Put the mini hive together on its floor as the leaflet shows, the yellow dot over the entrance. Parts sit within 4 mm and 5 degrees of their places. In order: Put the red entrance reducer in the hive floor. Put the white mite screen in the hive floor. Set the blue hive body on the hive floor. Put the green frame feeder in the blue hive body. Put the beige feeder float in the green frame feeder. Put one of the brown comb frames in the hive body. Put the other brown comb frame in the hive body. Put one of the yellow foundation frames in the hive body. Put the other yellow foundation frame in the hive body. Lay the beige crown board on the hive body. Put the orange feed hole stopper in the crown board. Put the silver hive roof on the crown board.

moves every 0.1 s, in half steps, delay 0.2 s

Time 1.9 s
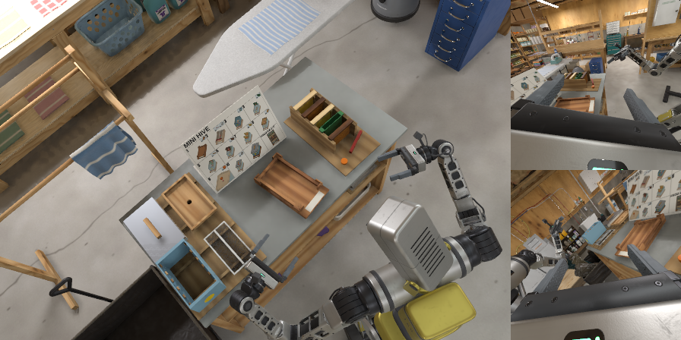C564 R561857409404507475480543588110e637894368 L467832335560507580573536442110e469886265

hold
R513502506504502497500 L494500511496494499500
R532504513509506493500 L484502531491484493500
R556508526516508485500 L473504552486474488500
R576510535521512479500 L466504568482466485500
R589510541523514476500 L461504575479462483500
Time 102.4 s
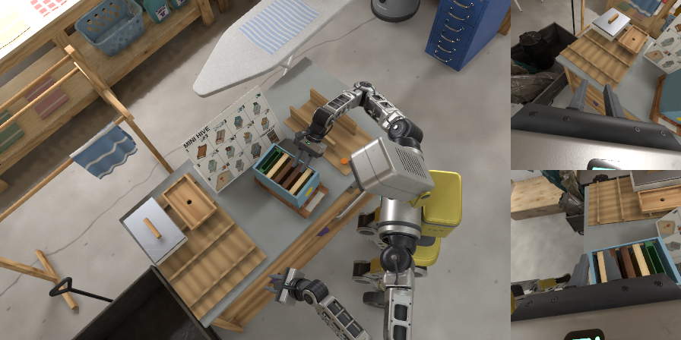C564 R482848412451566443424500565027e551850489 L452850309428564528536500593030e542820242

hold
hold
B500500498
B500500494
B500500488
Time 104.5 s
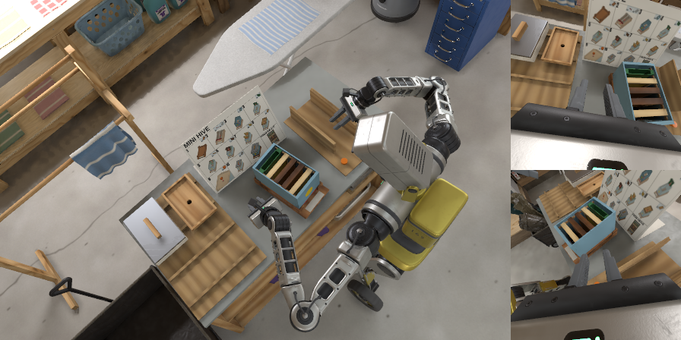C564 R524848458426565480473500596027e624850483 L441851390456564563582500557030e477820284

B500500415
B500500414
B500500414
B500500415
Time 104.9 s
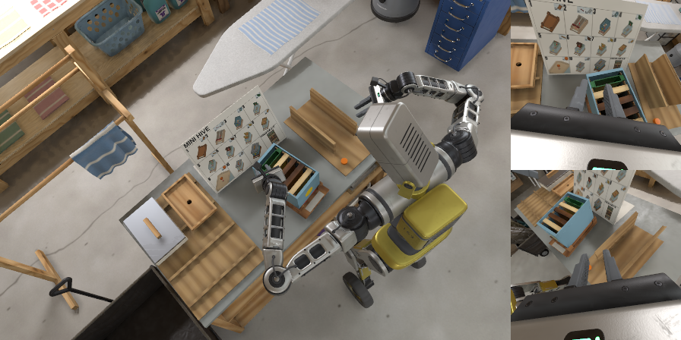C564 R548848469424565499499500600027e652850467 L452851423474564572594500534030e459820312

B500500415
B500500416
B500500418
B500500420
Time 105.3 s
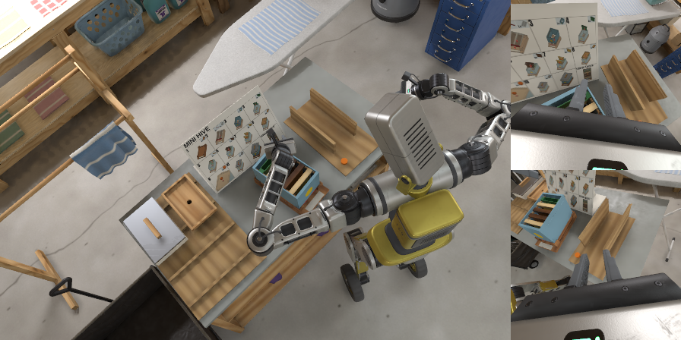C564 R575848473426565518524500597027e675850445 L470851454493564576600500509030e449820344

L500500500 B500500422
B500500425
B500500429
B500500432
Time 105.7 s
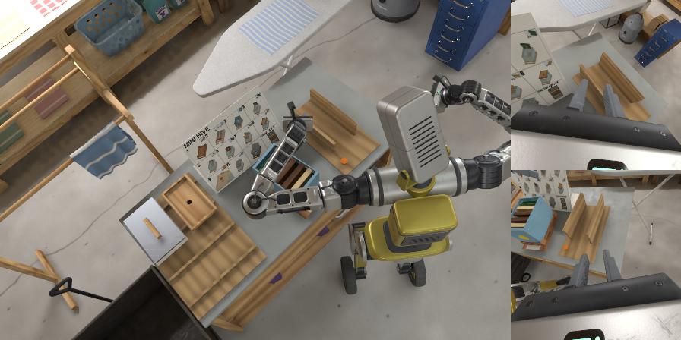C564 R600848471432565535546500589027e690850420 L493851476511564576599500486030e447820375

B500500436
B500500441
B500500446
B500500451
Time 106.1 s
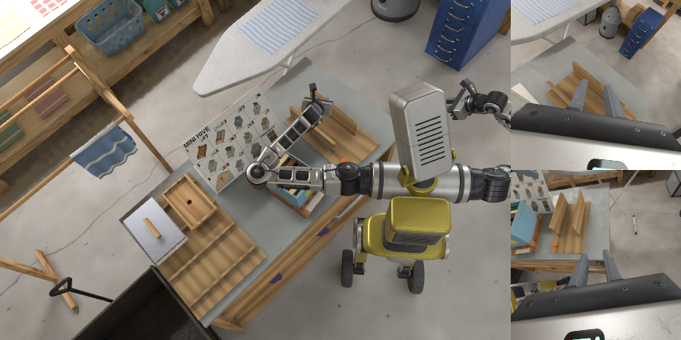C564 R619848464440565548562500578027e699850397 L516851491525564572594500467030e451820400

R498500500 B500500457
B500500462
L498500498 B500500468
B500500474
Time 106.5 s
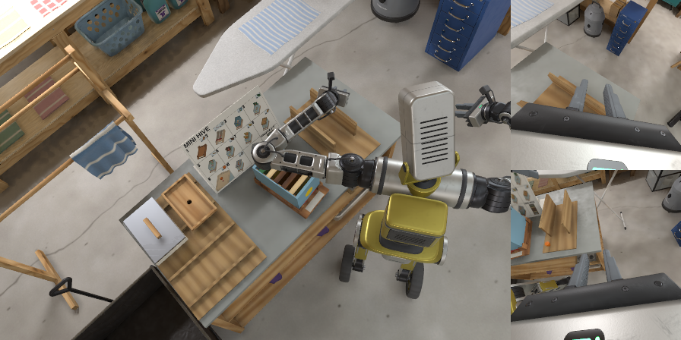C564 R633848457448565556573500568027e701850381 L535851498535564568588500453030e457820416

B500500480
L498500500 B500500486
R498500500 B500500493
B498500497
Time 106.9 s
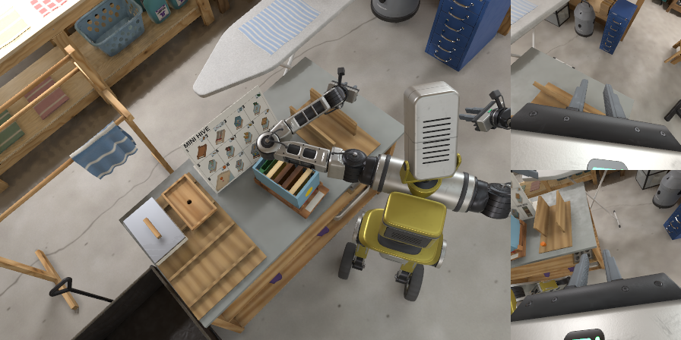C564 R638848454451565558576500565027e702850373 L541851500539564566586500449030e460820423

B491500496
R500500500 B482500490
B472500485
B463501480
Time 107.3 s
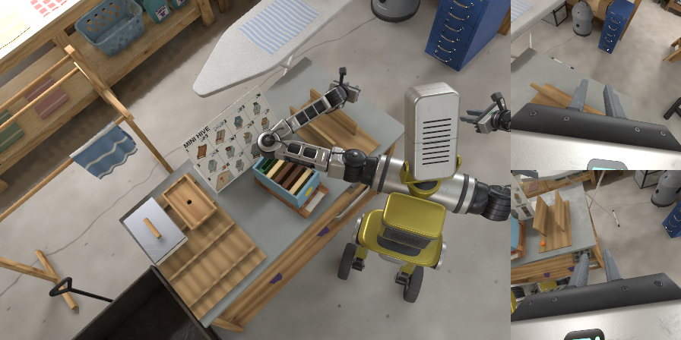C564 R638848448452565559578500563027e701850368 L542851497541564565585500447030e460820422

B454501476
B447501472
B441502468
R502500498 B437502466
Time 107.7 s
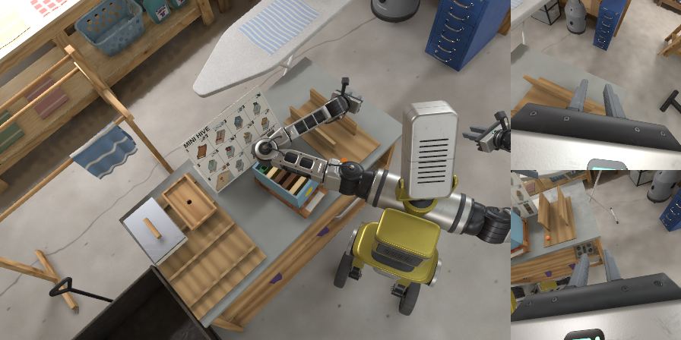C564 R636848428456565562582500558027e693850342 L544851483545564562581500442030e456820413

L500500500 B434502464
B432502463
B431503462
B431503463
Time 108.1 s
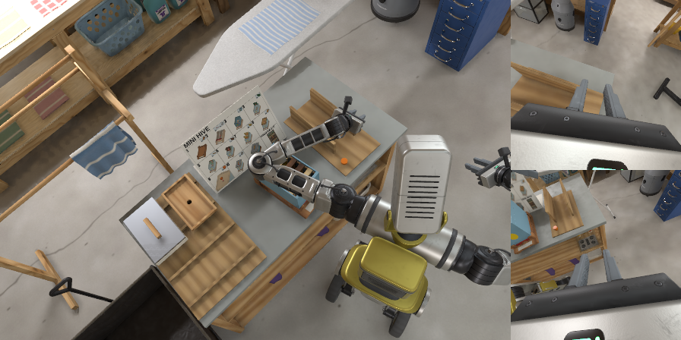C564 R631848396463565567587500549027e678850304 L545851460551564557574500433030e451820400

B433502464
L500500500 B437502466
B442502469
B448501472
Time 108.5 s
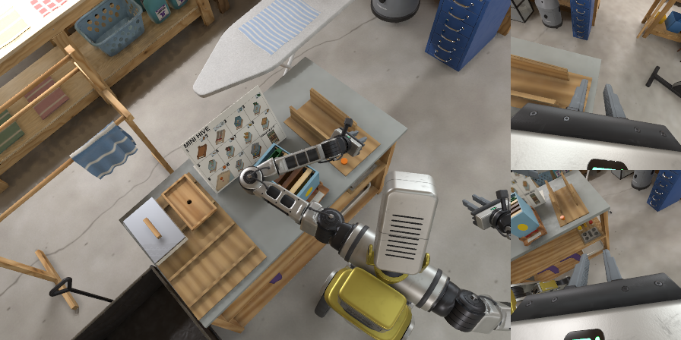C564 R620848360471564571593500538027e659850267 L543850433558564551566501425030e443820387

B455501476
B463501480
B472501485
R499500504 L498502502 B482500490
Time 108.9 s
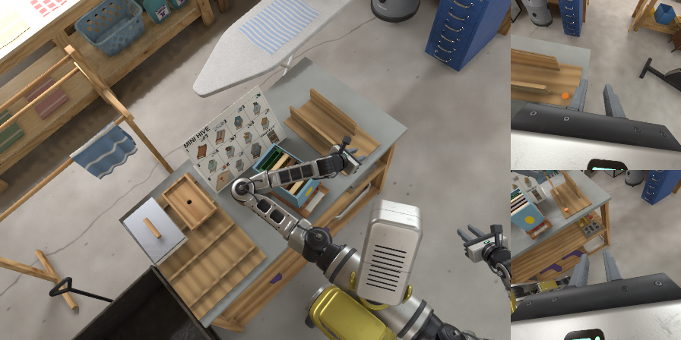C564 R613848342476564573595500532027e643850243 L540850420561564547561501421030e437820379

B491500495
R502502502 B498500502
B501500512
B501500523
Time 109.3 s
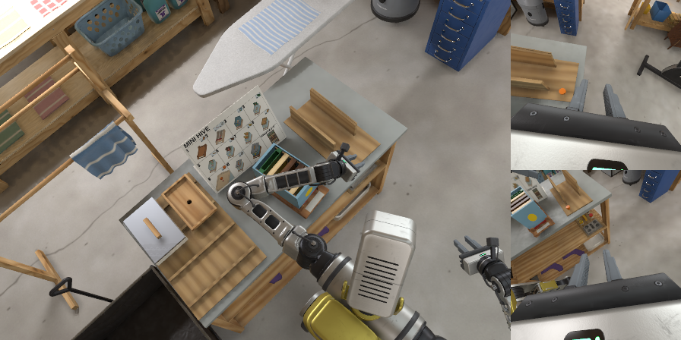C564 R610848337477565573595500531027e639850237 L538850416561564546560500420030e434820376

R498500500 L498500500 B500500534
B499500543
R498500502 L498500500 B499500552
B499500560
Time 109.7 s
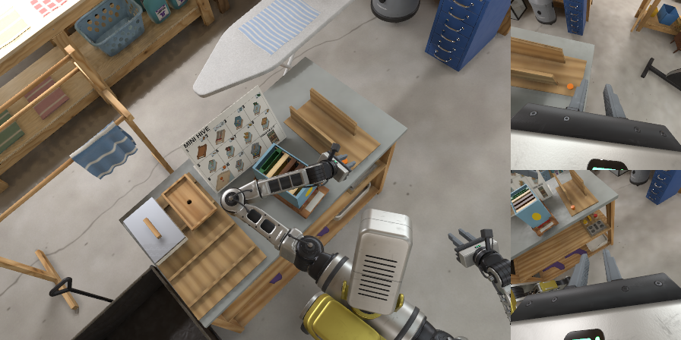C564 R605848345470565570592500539027e642850249 L526851418557564552567500426030e426820368

L498500500 B500500567
B500500573
B500500577
B500500579
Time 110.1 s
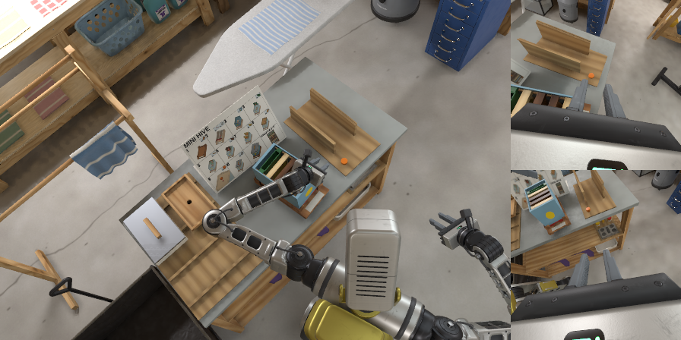C564 R590848360457565563583500556027e646850273 L498850416546564562580500440030e410820347

B500500580
B500500580
B500500578
B500500574
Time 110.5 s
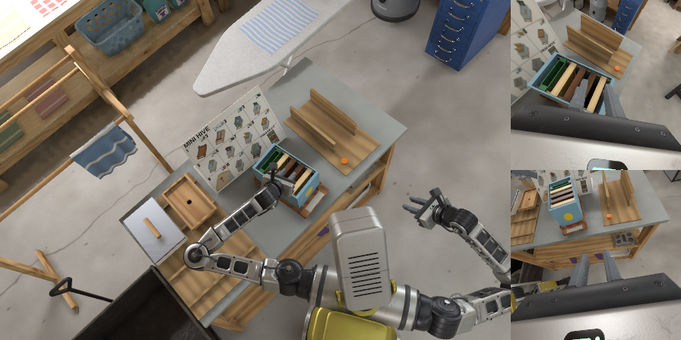C564 R569848374443565551567500574027e644850303 L467850406530564571592500461030e397820318

B500500568
B500500562
B500500555
B500500547
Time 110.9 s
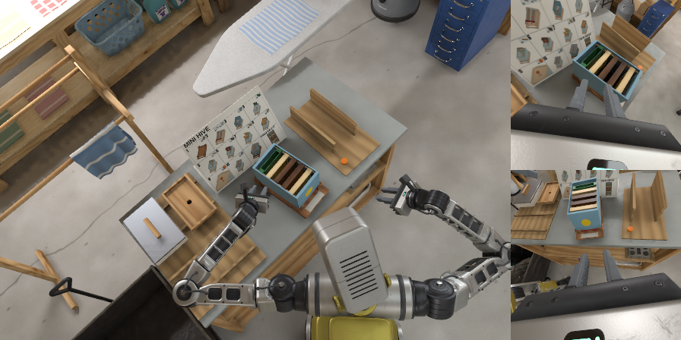C564 R548848382434565538550500587027e636850328 L442850392514564576598500481030e392820291

B500500537
L502500502 B500500526
R502500500 B500500515
L502500502
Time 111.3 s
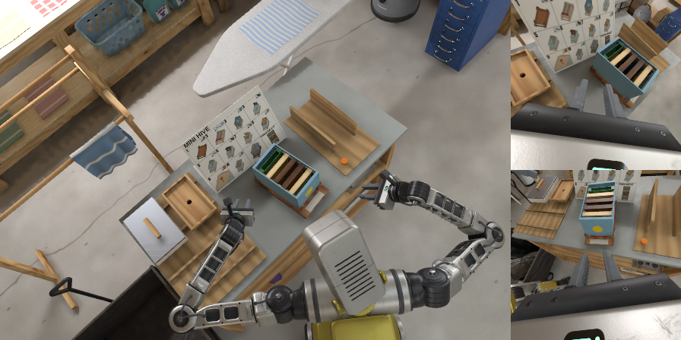C564 R536848384430565530539500592027e630850341 L429850382505564577600500493030e391820276

R502500500
hold
hold
L482516513500492500500
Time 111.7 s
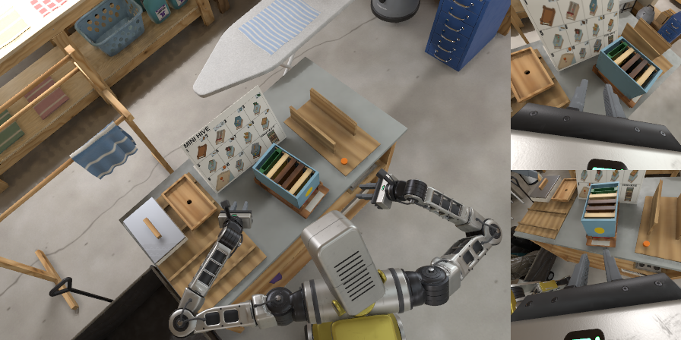C564 R535848384430565530539500592027e630850342 L428850381505564577600500494030e391820276

L460532528500484500500
L440550543500478500500
L427560551500472500500
L421566554500470500500
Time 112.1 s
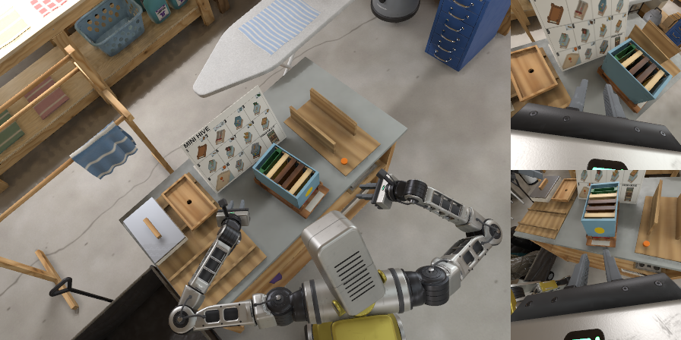C564 R535848384430565530539500592027e630850342 L421857387497564577600500504030e391821279

L419566554500468500500
L419564554500468500500
L419566554500468500500
L419566554500468500500
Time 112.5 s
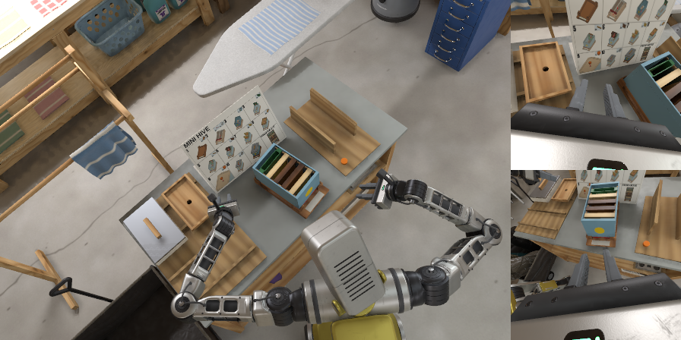C564 R535848384430565530539500592027e630850342 L404871398480565574597500526030e391827290

L419566554500468500500
L419564554502468502500
L421564552502468502500
L426558549500470500500e529530573
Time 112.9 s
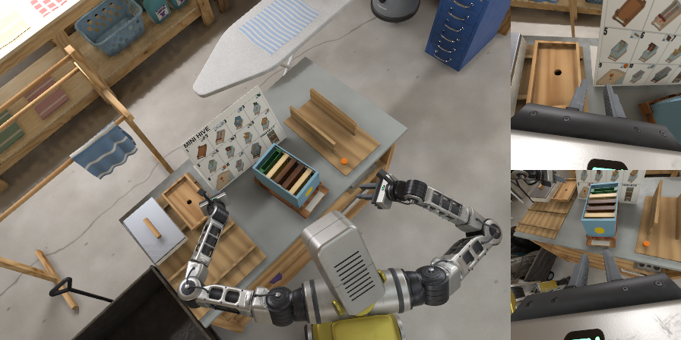C564 R535848384430565530539500592027e630850342 L386885410463564567588500548030e394835304

L435552542500474500500e532528564
L452536531500480500500e528524550
L468526519500486500500
L483510511
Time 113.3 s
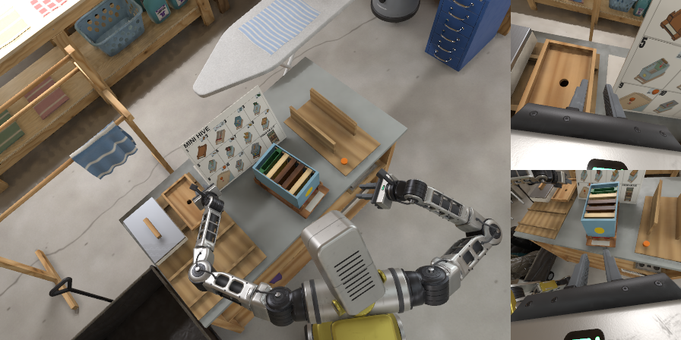C564 R535848384430565530539500592027e630850342 L373897419452565559577500563030e400842317

hold
hold
hold
hold
L495518507
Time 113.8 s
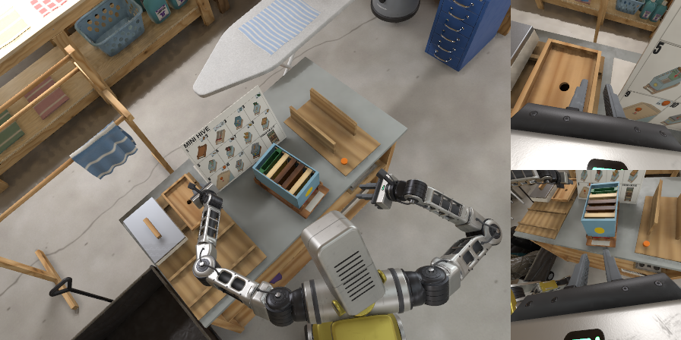C564 R535848384430565530539500592027e630850342 L371898420450565558576500566030e401843319

L490536514
L492540513502500500500
L495534509
L497530505
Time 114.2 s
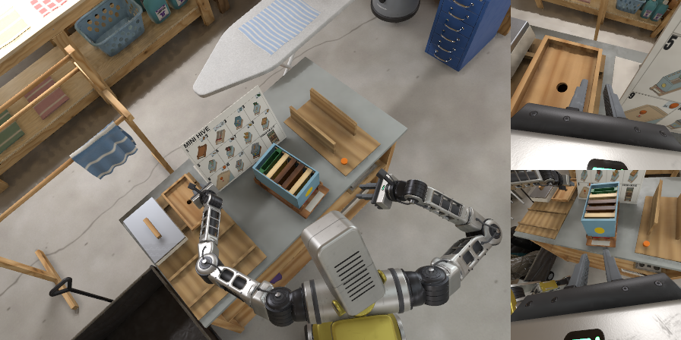C564 R535848384430565530539500592027e630850342 L369905422450564558576500566030e404846322

L498526500
L500514500
L500504500
hold
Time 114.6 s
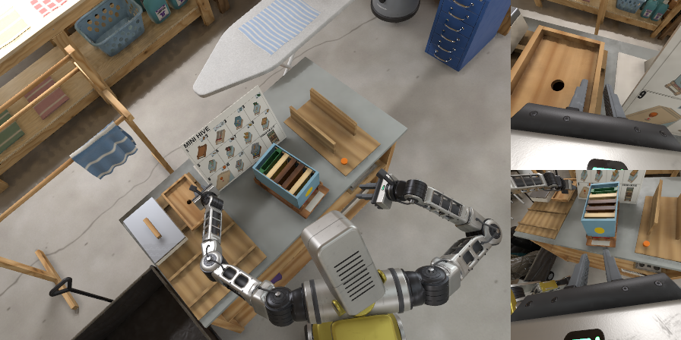C564 R535848384430565530539500592027e630850342 L369909423450564558575500566030e406848324

L500500500500500500470
hold
hold
hold
hold
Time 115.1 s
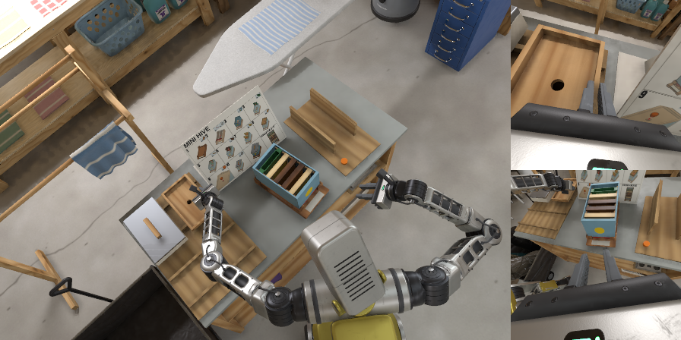C564 R535848384430565530539500592027e630850342 L369909423450564558575500566009e406848324

hold
L502472500
L506442497
L515412494
L530400487
L550400482500498502500
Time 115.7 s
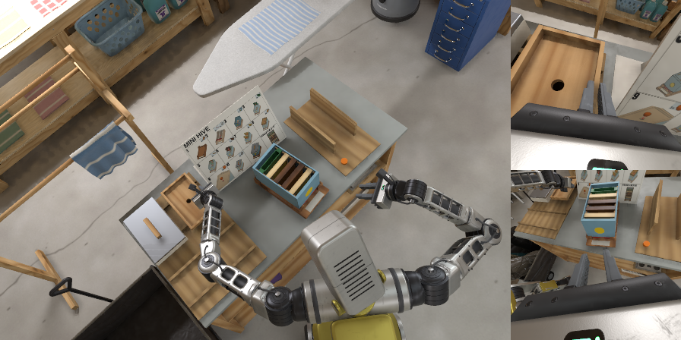C564 R535848384430565530539500592027e630850342 L371899422450564558575499566009e403844321

L567412476e480466477
L583426472498498500500e485470484
L591436470498498500500e493480495
L599446471500496500500e498488502
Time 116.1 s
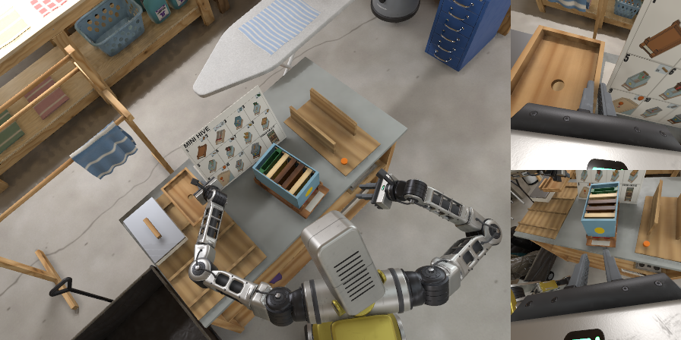C564 R535848384430565530539500592027e630850342 L382881418449564558575500567009e398836315

L603452475
L608464478500498500500
L611470484498496502500
L614474489
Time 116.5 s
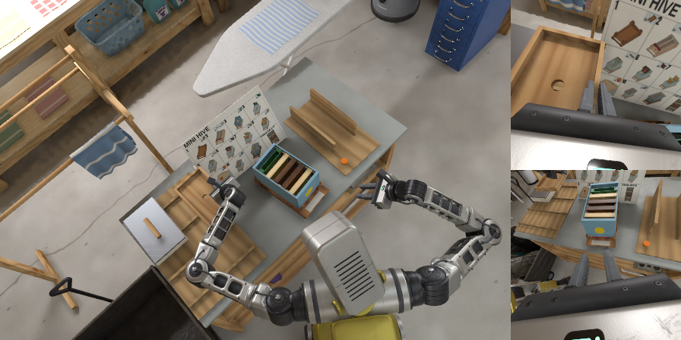C564 R535848384430565530539500592027e629850342 L403870412448564556573499568009e399835318

L615480495500496500500
L615486501e551494573
L617490511500496500500e560478580
L614494521500496500500e571464583
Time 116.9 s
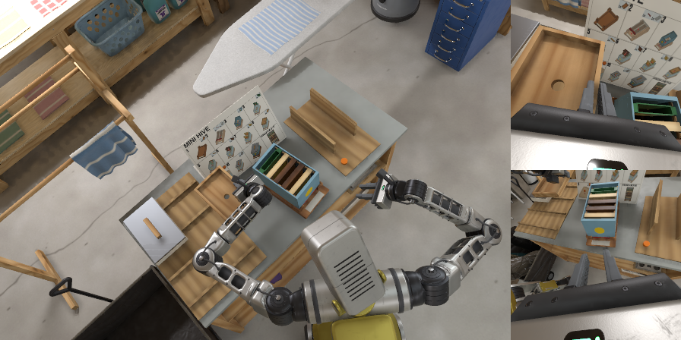C564 R535848384430565530539500592027e629850342 L427866410446564555571500571009e407836331

L612500530498496500500e581456581
L605504541498496502500e590450576
L601508552500496502500e601452568
L593510565500496500500e607466557
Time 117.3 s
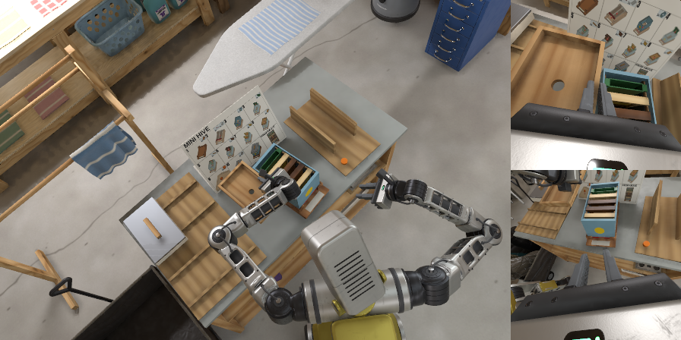C564 R535848384430565530539500592027e629850342 L454865416444564552568500573009e424827348

L584512573500496500500
L570516575
L557518570500498500500
L538514555
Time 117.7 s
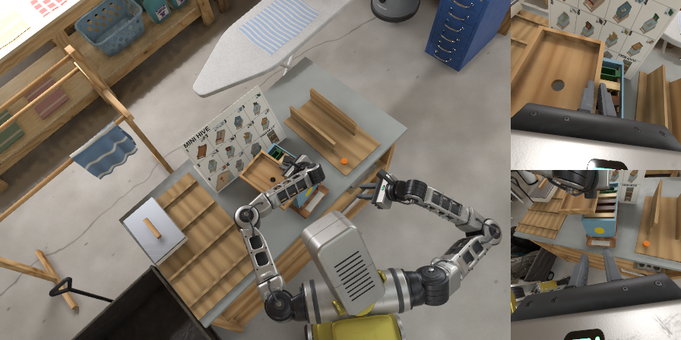C564 R535848384430565530539500592027e629850342 L470868429442564550565500576009e448824358

L524510537
L509506519
hold
L500500500
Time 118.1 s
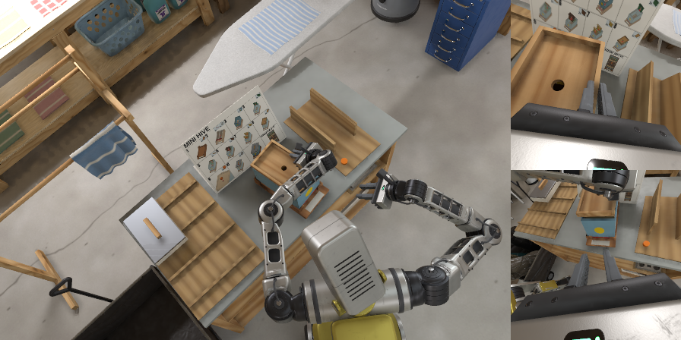C564 R535848384430565530539500592027e629850342 L477870440441564550565500576009e461826360

hold
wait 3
L498510498496498503500
L498522498
L500528498
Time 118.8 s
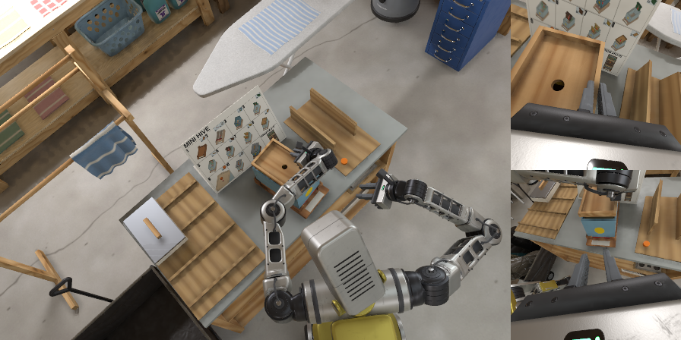C564 R535848384430565530539500592027e629850342 L477870440441564550565500576009e461827360

L500522498
L500512500
hold
hold
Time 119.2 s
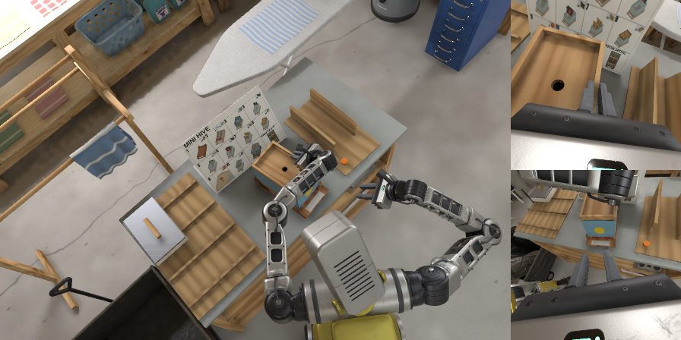C564 R535848384430565530539500592027e629850342 L477876440441564549564501577009e462829360

hold
L500500498498500500511
hold
hold
L500500500500500500500
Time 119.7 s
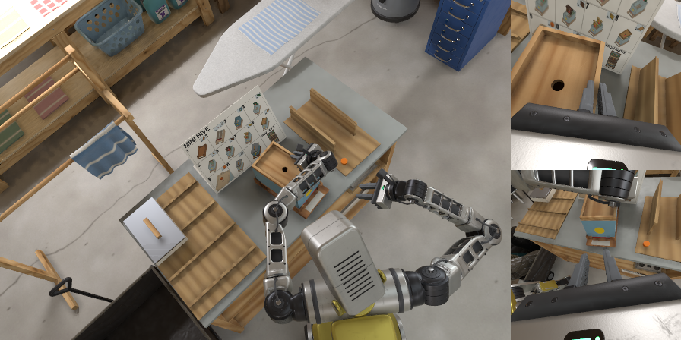C564 R535848384430565530539500592027e629850342 L477876440440564549564502577020e462829360

hold
hold
R499518520500504500500 L498476500
R496538543500508500523 L492454497
R495558563500510500500 L466452487
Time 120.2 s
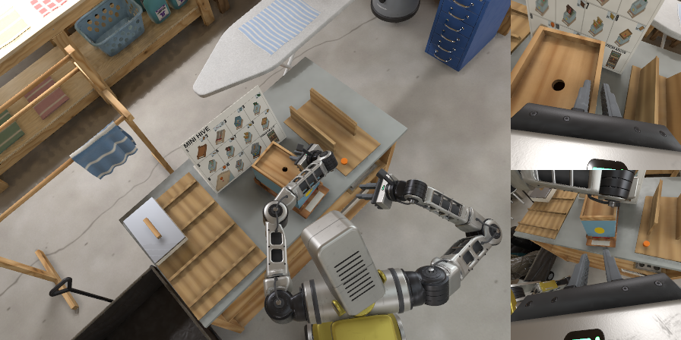C564 R535850387430565531540500591027e629851342 L477872440441564549564502577020e462829360

R493568578500512500500 L433466473500502500500
R495576586500514500500 L408480465500502498500
R495576586500516500500 L399494460498502498500
R495578586500516500500 L395500459498502498500
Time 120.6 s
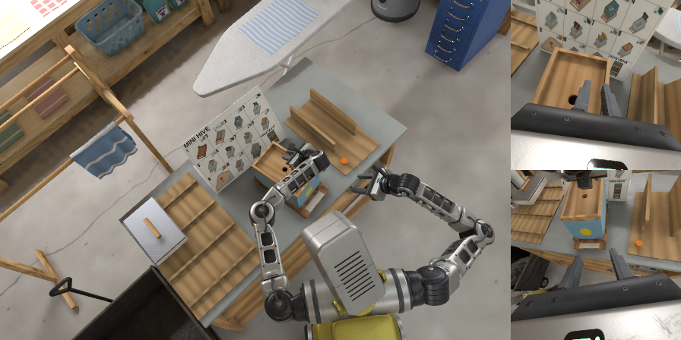C564 R534865404433565537548500587050e624857343 L462866434442564549565501576020e445824358

R495576586502516500500 L395506459500504498500
R495576588502516500500 L393510459
R495576588500516500500 L395512459498502500500
R495576588500516500500 L397512459498502498500e420496435
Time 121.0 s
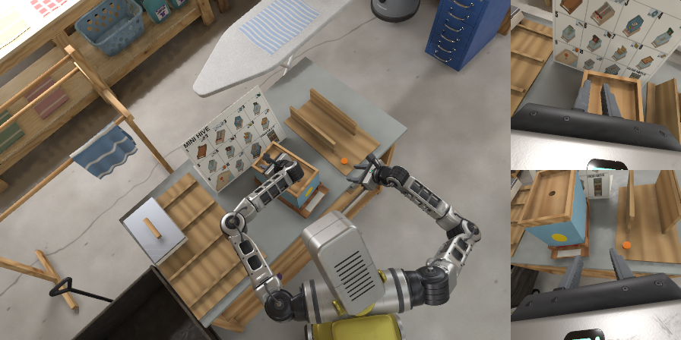C564 R533880420437565543557500582050e616863346 L442867426443565551567501574020e423823347

R495574586502514500500 L395514459498502498500e425494430
R496568580502514502500 L395514459498502500500
R496560569502514500500 L397514459500504500500
R497544551500510500500 L397516459500504498500
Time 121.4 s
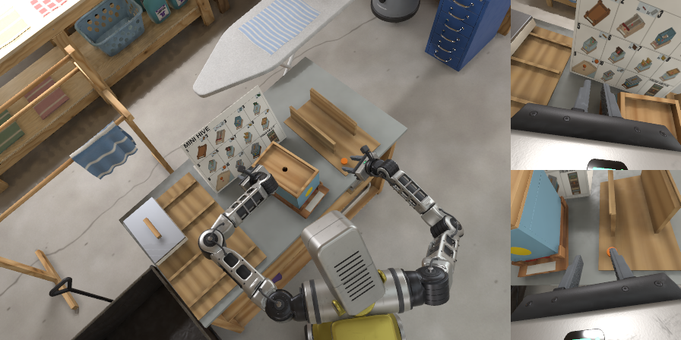C564 R531897440442564550566500575050e604867351 L417870416445566551569501572020e407823332

R499528535500506500500 L397518459
R501514518502504500500 L397516459498502498500
L397516459
L397518459500502500500
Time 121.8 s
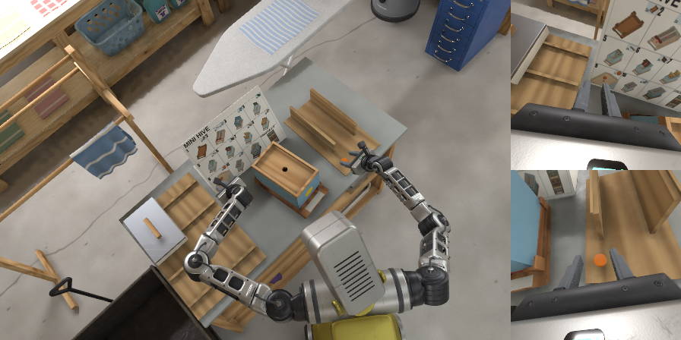C564 R531903446444564552569500573050e597867354 L398873408447567552570501571020e397824315

L397518459500504500500
L395518459500504498500
L397518459
L397518461500502500500
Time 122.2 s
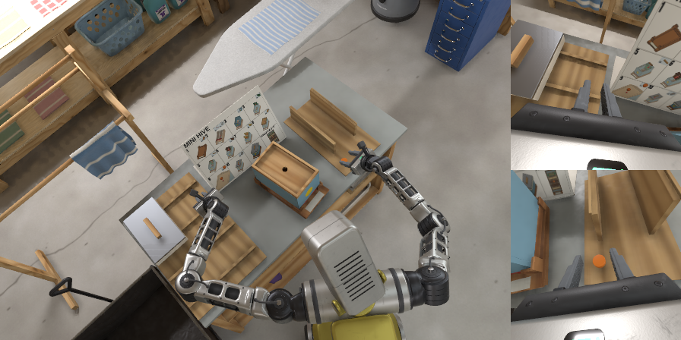C564 R531903446445564553569500573050e597867354 L375877399449568553572501569020e392825301

L399520460500504500500
L397520459500504498500
L397520459
L399520458498502498500
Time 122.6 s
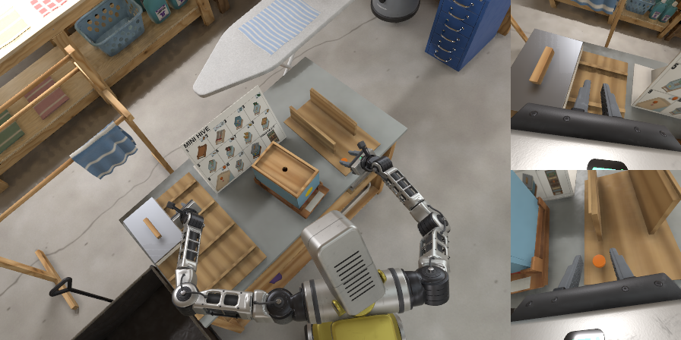C564 R531903446445564553569500573050e597867354 L353882390451568554574500568020e391825292

R500500502 L401522460
L408520463500502500500
L420518467500504500500e501500518
L440512477
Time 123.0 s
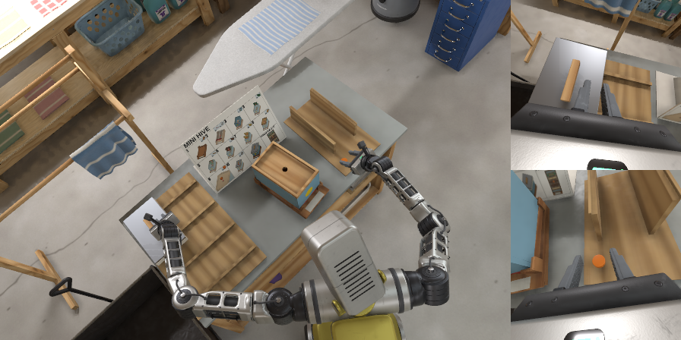C564 R531903446445564553569500573050e597867354 L329887381452569554575500566020e391826292

L459506486
L481506493
hold
hold
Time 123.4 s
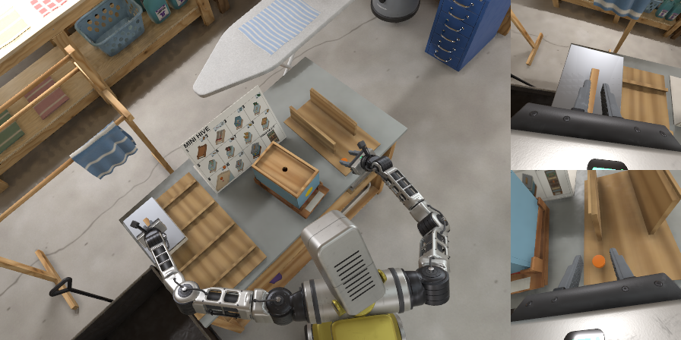C564 R531903446445564553569500573050e596866354 L322888378453569554575500566020e391827295

hold
hold
R495516505
R488530512
R487534510
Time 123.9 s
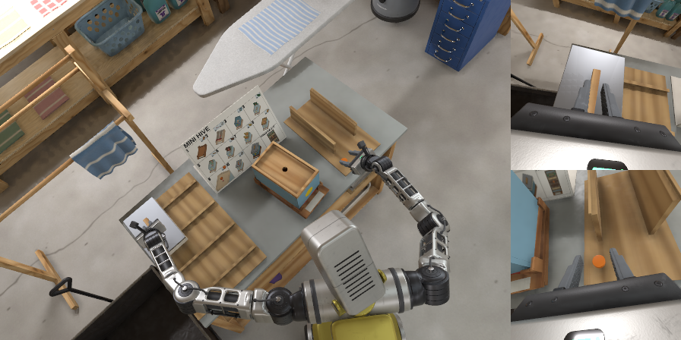C564 R531904447445564553569500573050e596866354 L322888378453569554575500566020e391827295

R493530507
R498528502
R500524500
R500516500
